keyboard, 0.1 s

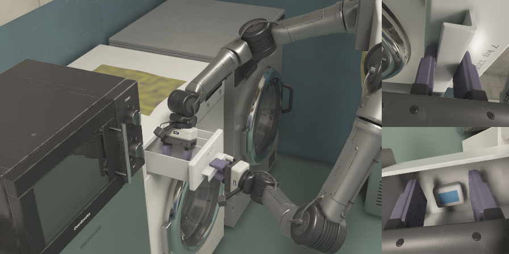R -77 968 1417, -16 93 -34, -90 0 44, 54. L 40 996 1408, -79 -3 62, 3 -100 -1, 24. Base. Camera 1751, -2 52 86, 100 3 0

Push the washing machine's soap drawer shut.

R> r1 L> x24
